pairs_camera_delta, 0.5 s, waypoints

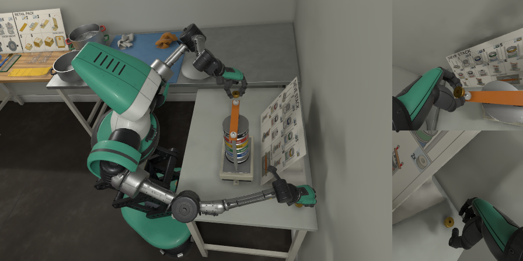R 411 280 1076, 15 63 76, 94 -33 9, 22, tips 17 21 106, 17 72 107, 6 44 74, -10 40 66, -22 39 59. L 160 -147 1089, 17 63 76, -93 35 -9, 23, tips 15 -27 125, 23 -64 125, 6 -65 125, -10 -43 56, -22 -42 51. Base. Camera 1113, -16 -63 -76

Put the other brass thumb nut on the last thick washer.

R: position x=+0 y=+0 z=+0 rotation rx=+0.0 ry=+0.1 rz=+0.0 grip=+1 thumb thumb_x=+0 thumb_y=+0 thumb_z=+1 index index_x=+0 index_y=+0 index_z=+0 middle middle_x=+0 middle_y=+0 middle_z=+0 little little_x=+0 little_y=+0 little_z=+0 | L: position x=+0 y=+4 z=+2 grip=-15 thumb thumb_x=+2 thumb_y=-18 thumb_z=-5 index index_x=-1 index_y=+9 index_z=-2 middle middle_x=+0 middle_y=+9 middle_z=-3 ring ring_x=+0 ring_y=+0 ring_z=+0 little little_x=+0 little_y=+0 little_z=+0
